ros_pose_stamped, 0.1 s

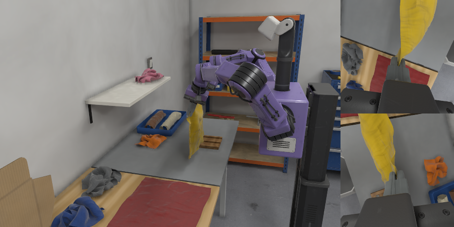R 435 -115 310, 34 40 -85, 94 -15 31, 3. L 435 100 310, 34 -20 -92, -94 -6 -33, 2. Base. Camera 148 1323 732, 28 -90 -32, -96 -29 -3
right_pose: {position: {x: 0.4348, y: -0.1151, z: 0.3098}, orientation: {x: -0.706, y: -0.653, z: -0.273, w: 0.031}}
right_gripper: {position: 0.0027}
left_pose: {position: {x: 0.4348, y: 0.1004, z: 0.3099}, orientation: {x: -0.702, y: 0.682, z: -0.197, w: 0.047}}
left_gripper: {position: 0.0020}
base: {forward: 0.0000, left: 0.0000, turn_left: 0.000}

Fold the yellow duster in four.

right_pose: {position: {x: 0.4351, y: -0.1146, z: 0.3093}, orientation: {x: -0.707, y: -0.652, z: -0.272, w: 0.031}}
right_gripper: {position: 0.0033}
left_pose: {position: {x: 0.4359, y: 0.1013, z: 0.3098}, orientation: {x: -0.703, y: 0.682, z: -0.195, w: 0.050}}
left_gripper: {position: 0.0030}
base: {forward: -0.0001, left: 0.0000, turn_left: 0.000}
